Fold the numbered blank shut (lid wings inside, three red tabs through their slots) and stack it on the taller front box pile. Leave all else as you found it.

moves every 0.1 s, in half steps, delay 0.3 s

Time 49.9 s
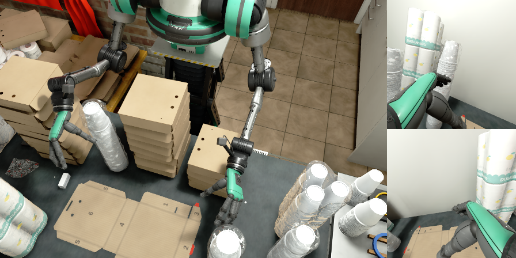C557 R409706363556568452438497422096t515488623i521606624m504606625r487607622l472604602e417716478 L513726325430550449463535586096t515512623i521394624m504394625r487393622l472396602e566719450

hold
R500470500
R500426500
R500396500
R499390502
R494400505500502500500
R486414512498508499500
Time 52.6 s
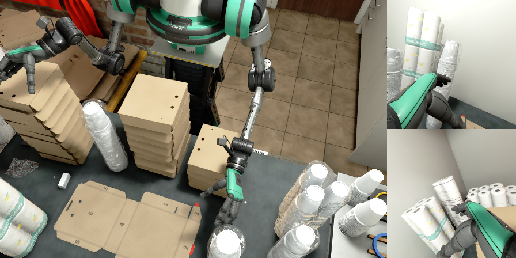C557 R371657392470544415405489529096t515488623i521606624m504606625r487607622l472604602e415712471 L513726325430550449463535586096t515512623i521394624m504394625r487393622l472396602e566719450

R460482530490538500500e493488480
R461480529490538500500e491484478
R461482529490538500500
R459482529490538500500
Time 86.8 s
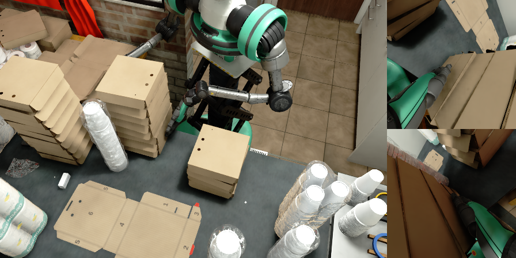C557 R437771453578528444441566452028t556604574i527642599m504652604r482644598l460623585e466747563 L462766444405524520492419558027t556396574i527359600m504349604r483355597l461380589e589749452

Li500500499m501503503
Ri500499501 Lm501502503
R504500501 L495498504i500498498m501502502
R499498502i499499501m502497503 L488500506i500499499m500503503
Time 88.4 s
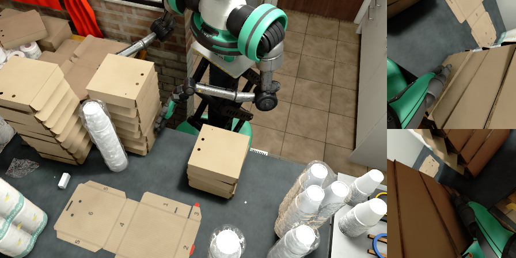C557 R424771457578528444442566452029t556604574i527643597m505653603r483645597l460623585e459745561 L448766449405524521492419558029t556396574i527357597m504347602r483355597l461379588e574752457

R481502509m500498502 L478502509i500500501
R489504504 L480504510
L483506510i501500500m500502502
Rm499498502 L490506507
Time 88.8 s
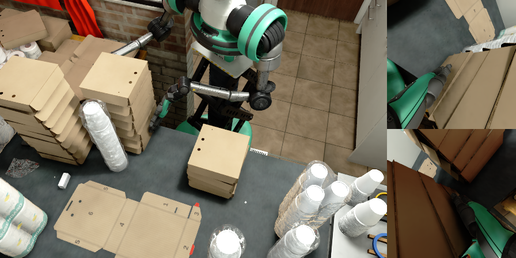C557 R418771459578528444442566452028t556604574i527643597m505651604r483645598l460623585e456744559 L443766450405523521493419558029t556396574i527357598m504348603r483355597l461379588e569753458

Rm498498502 Li500501501
Li499500500
Ri500500501m498498503 Li499501501
R502504501m497497503 L499502502i499501500m498503503
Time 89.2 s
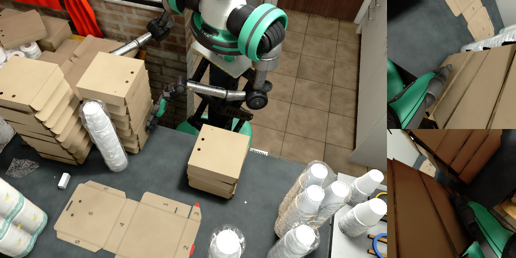C557 R417771460578528444442565452029t556604574i527643597m506653602r483645598l460623585e456744559 L440766451405524520492419559029t556396574i528357597m506347602r483355597l461379588e567753459

R495504504m497498503 L506502499i499500499
R488502506i500498501m498498502 L514502498i499499498
R484500508i500499500 L518502496i499499497
R484498508i500500499m500501499 L518502496i500497496m499500500
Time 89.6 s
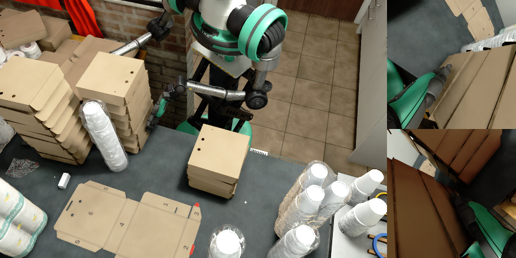C557 R416772460578528444442565452029t556604574i527644597m504652603r483645598l460623585e456744559 L441766451405524520492419559028t556396574i527358599m505348603r483355597l461379588e567753459

Ri500501499m501502498 Lm500498498
Rm501502498 Li501497496m501497497
hold
hold
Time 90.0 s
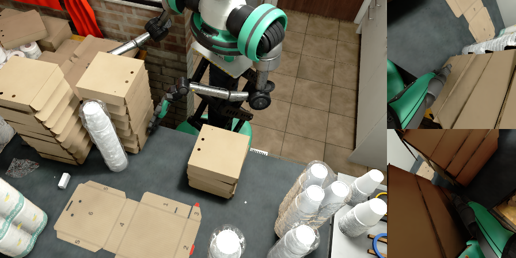C557 R413772461578528444442566451028t556604574i527643597m503652603r483645598l460623585e454743558 L443767450405523521493419558027t556396574i526359600m503349604r483355597l461379588e571753458

R496458512 L515480496
R492414521 L530462490e513496479
R492392524 L531452485
R493394522497502500500 L524450481
R493394520496502499500 L518450479496504502500
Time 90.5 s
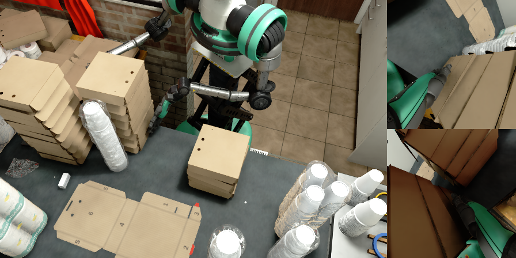C557 R412766462578528444442566452029t556604574i527643597m504653602r483645598l460623585e453742560 L445764449405523521493419558028t556396574i527359600m504347602r483355597l461379588e573752457

R493394520494502498500 L517450477494508505500
R494394518493502500500 L517450477492510507500
R497394518493502500500 L516450475492510507500e505490459
R497394518493502500500 L513450472491510506500e502488457
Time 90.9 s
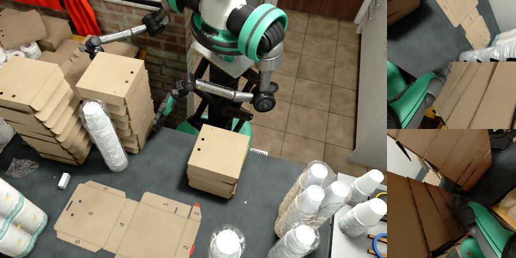C557 R410744467577527443441565451029t556604574i527643597m504653602r483645598l460623585e448738564 L450754445405523522495420559028t556396574i527359600m505347602r483355597l461379588e575751453

R498394516493502500500 L510450473491508506500e498488459
R501394513493504500500 L509450472492508507500
R504394508492504501500 L509450472492510507500
R510394503489506504500 L510448473492510507500
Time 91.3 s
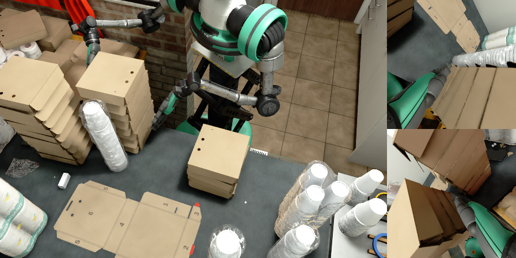C557 R409721470576524440440562450029t556604574i527643597m504653602r483645598l460623585e443733564 L453743440406520528502423564028t556396574i527359600m505347602r483355597l461379588e576749445

R515396496486510505500 L510448473491508506500
R522396491484512505500 L510450473491508506500
R524396488482512507500 L509448472492510507500
R526396489482512507500 L509450472492510507500e498480459
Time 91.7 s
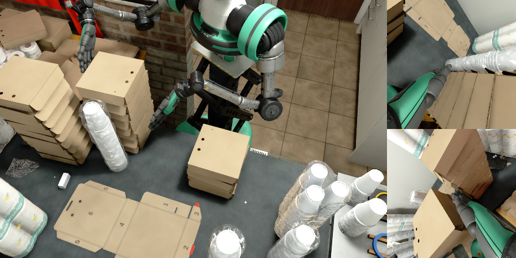C557 R410699471573522435437558448029t556604574i527643597m504653602r483645598l460623585e437729562 L455732434407518533510427568028t556396574i527359600m505347602r483355597l461379588e577747438

R527398487484512505500 L509450472492510507500e498478459
R525398486482512507500 L510450473492508507500e496478462
R524404488485510507500 L509452474492508507500e494482468
R516440495490506503500 L507468483e494488481
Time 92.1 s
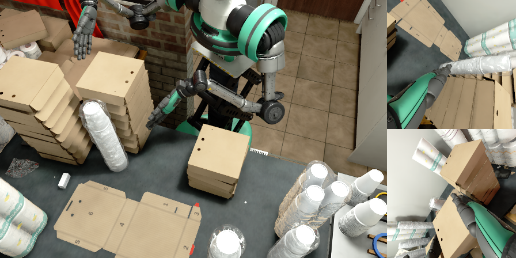C557 R414676468566517427430549448029t556604574i527643597m504653602r483645598l460623585e432724558 L456721428409516538518432571028t556396574i527359600m505347602r483355597l461379588e577743430

R506478499494502501500
hold
hold
hold
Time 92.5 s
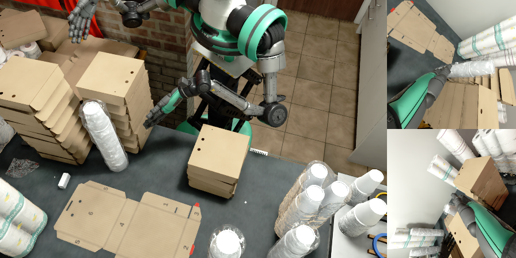C557 R418660465561513422425542449029t556604574i527643597m504653602r483645598l460623585e428719555 L458713423410515542523436573028t556396574i527359600m505347602r483355597l461379588e577740426

R503500502
B499502502
B495508508
B489516517
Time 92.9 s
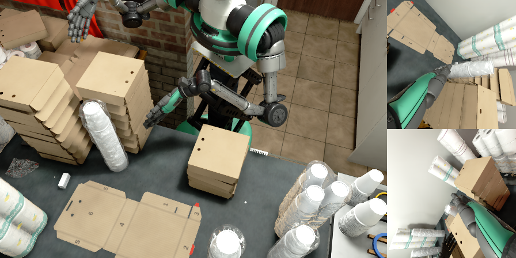C557 R418660465561512422425542448029t556604574i527643597m504653602r483645598l460623585e428719555 L458713423410515542523436573028t556396574i527359600m505347602r483355597l461379588e577740426

B482524525
B477530532
B474535537
B471538541
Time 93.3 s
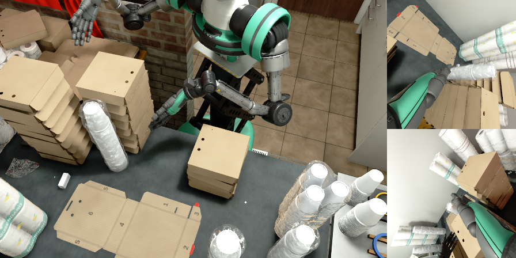C557 R426661460565512424428542445029t556604574i527643597m504653602r483645598l460623585e433719548 L468713419409515537520436574028t556396574i527359600m505347602r483355597l461379588e587740427

B471538541
B472536539
B474532536
B478528531
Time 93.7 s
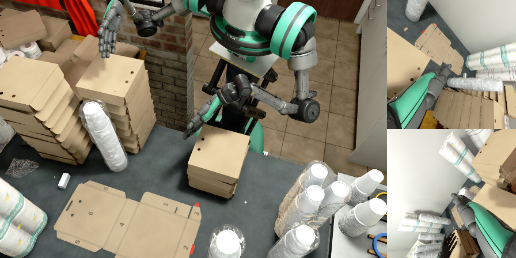C557 R453661444573512432434542437029t556604574i527643597m504653602r483645598l460623585e449719534 L499713409405515527511436576028t556396574i527359600m505347602r483355597l461379588e615740430

L496500502498500499500 B484521523
B490513514
B496506507
B496505505
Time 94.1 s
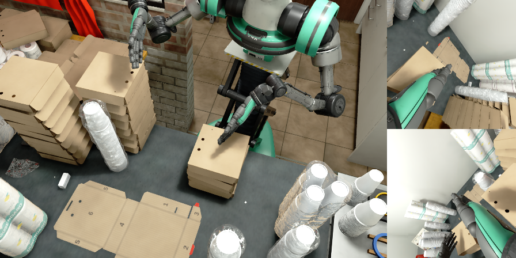C557 R476660436578512439440541431029t556604574i527643597m504653602r483645598l460623585e462719524 L524713405403514518505436577028t556396574i527359600m505347602r483355597l461379588e637740436

B492510508
L503498502 B485518513
B479526519
B474531524
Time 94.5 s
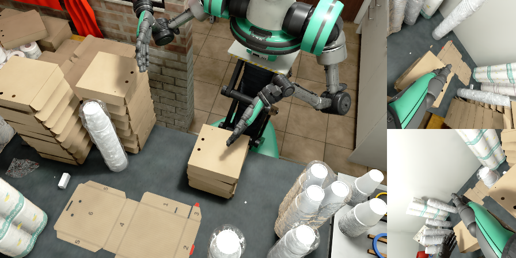C557 R478661434580512441442542430029t556604574i527643597m504653602r483645598l460623585e466719522 L528714404403516516502436577028t556396574i527359600m505347602r483355597l461379588e643740438

B471535527
B469536528
B468537529
B469536529
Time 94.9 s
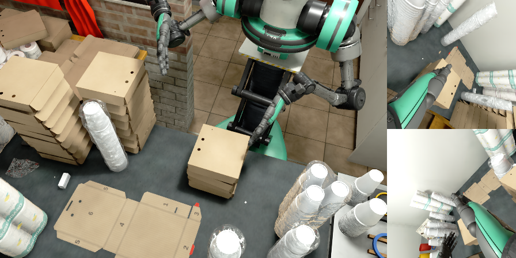C557 R501660431583512446447541426029t556604574i527643597m504653602r483645598l460623585e481719517 L552713404402515509498436577028t556396574i527359600m505347602r483355597l461379588e663740445

B471535527
B473531524
B477526521
B483520516
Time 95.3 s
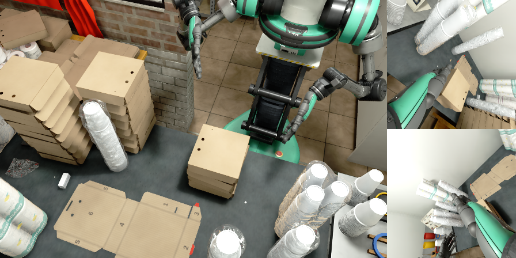C557 R528660429588512453453541422029t556604574i527643597m504653602r483645598l460623585e500719513 L581713406401515501491436577028t556396574i527359600m505347602r483355597l461379588e688740456

B490513510
B496506505
hold
hold
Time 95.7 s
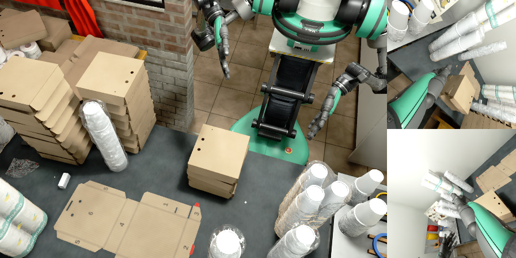C557 R544660429590512458457541420029t556604574i527643597m504653602r483645598l460623585e512719512 L598713409401515496488436576028t556396574i527359600m505347602r483355597l461379588e702740464

hold
hold
hold
hold
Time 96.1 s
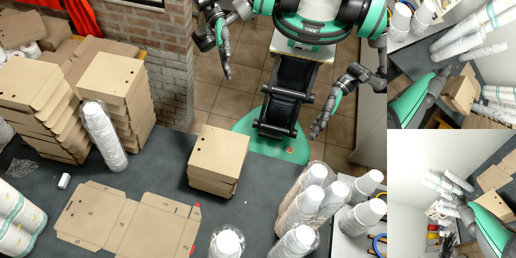C557 R543661428590512458457542420029t556604574i527643597m504653602r483645598l460623585e512719511 L597713408401515496487436576028t556396574i527359600m505347602r483355597l461379588e702740464

hold
hold
R470536493507504498500 L470514490504502498500
R445570487514506495500 L443526483507506498500
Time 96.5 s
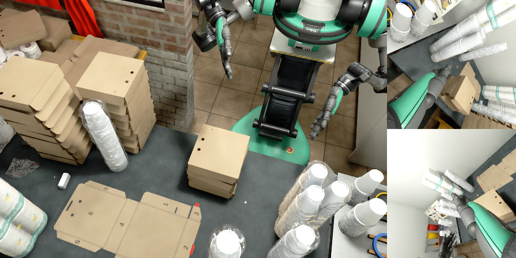C557 R544660428590512458457542420029t556604574i527643597m504653602r483645598l460623585e512719511 L598713409401515496487436576028t556396574i527359600m505347602r483355597l461379588e702740464

R430588483516508495500 L428532477507506498500
R429588482516508495500 L428532477506506495500
R430588481518508496500 L429534478506506495500
R431586482518508496500 L432534477508506496500
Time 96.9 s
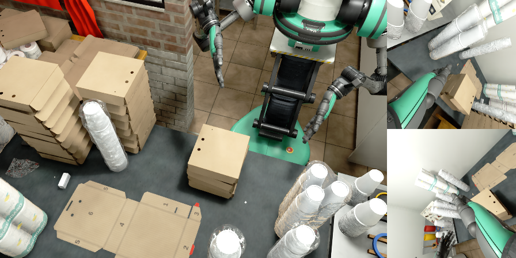C557 R534672425589513456455549425029t556604574i527643597m504653602r483645598l460623585e513723516 L588718406401516500489434574028t556396574i527359600m505347602r483355597l461379588e694741460

R433586483517508497500 L432534477508504496500
R433586483515510496500 L432532477508504496500
R436586483516510495500 L432532477508506496500
R443588483518508496500 L432532477508506496500e448482476
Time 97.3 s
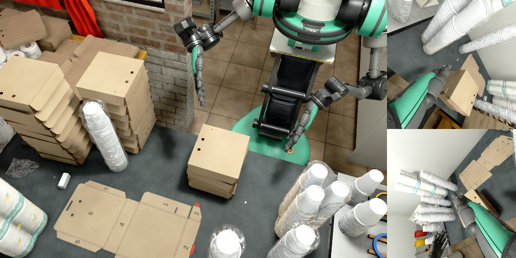C557 R519691421587516453453559434029t556604574i527643597m504653602r483645598l460623585e514725521 L574725401402519505490430571028t556396574i527359600m505347602r483355597l461379588e682740455

R455592480515506496500 L434536481507506498500e460472466
R471596479512506497500 L440540481507504498500e472464460
R488600476511504498500 L449546482506504495500e475466467
R501602476510500500500 L455550487505504496500e469478485
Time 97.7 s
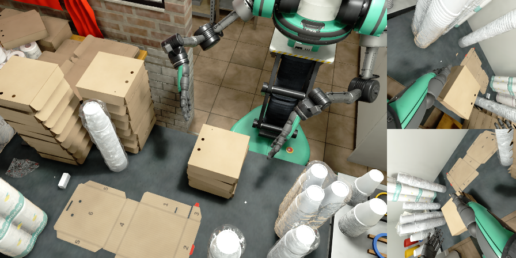C557 R507710417585518450452568444029t556604574i527643597m504653602r483645598l460623585e515726521 L559732396403521511492426567028t556396574i527359600m505347602r483355597l461379588e671736450

R508606476508498499500 L460556493e467494501
R512606477508500499500 L468562496e470504510
R515606476508500499500 L477566501e478510513
R515602476507500500500 L485566504e484510515
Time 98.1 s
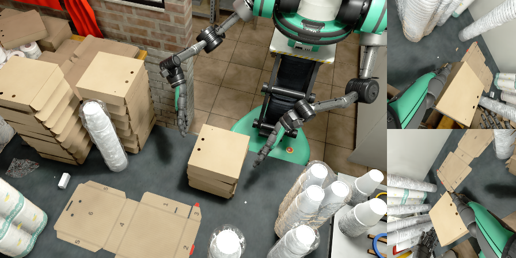C557 R506732412585520451453572449029t556604574i527643597m504653602r483645598l460623585e518730519 L549743393404523515492424565028t556396574i527359600m505347602r483355597l461379588e665731446

R515590479506500499500 L488562506e487510515
R512578484506500499500 L489556504e486508512
R510566490 L492550504e487506511
R508552493 L493544502e488504509
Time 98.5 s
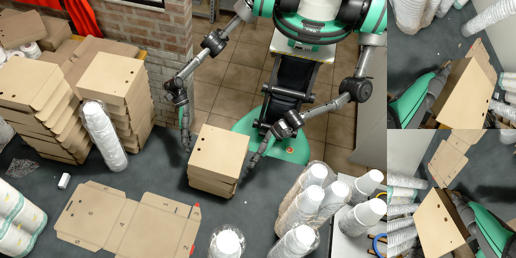C557 R509754407585522453454575453029t556604574i527643597m504653602r483645598l460623585e523733516 L545757394404523515492424565028t556396574i527359600m505347602r483355597l461379588e661733449

R506542495 L495534504
R507534498 L495526504
R504518498 L499514502
hold
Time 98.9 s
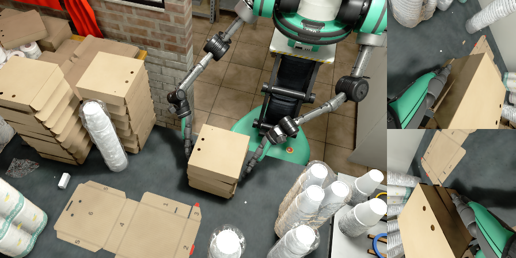C557 R511766405585522453455576454029t556604574i527643597m504653602r483645598l460623585e526735513 L543767394404523515492424565028t556396574i527359600m505347602r483355597l461379588e658734451

hold
hold
hold
hold
L500498497
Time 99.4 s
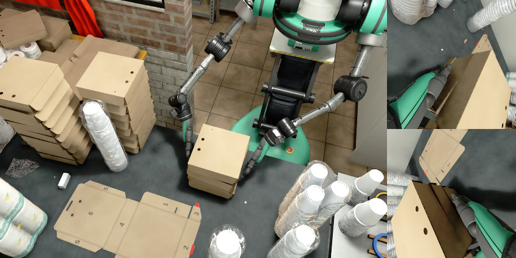C557 R511768405585523453454576454029t556604574i527643597m504653602r483645598l460623585e526735512 L543768395404523515492424565028t556396574i527359600m505347602r483355597l461379588e658735451

R498498499 L498498496
hold
L500498500
hold
R502500501 L499500502
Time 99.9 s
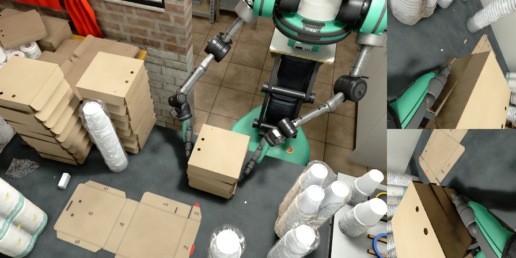C557 R511768405585523453454576454029t556604574i527643597m504653602r483645598l460623585e526735512 L542768394404523515492424565028t556396574i527359600m505347602r483355597l461379588e657734451

R513500499 L489500504
R524500498 L480500507
R522500497502500501500 L481498509
R515500496 L488498506i500498497
R511500496500500500500 L489498504
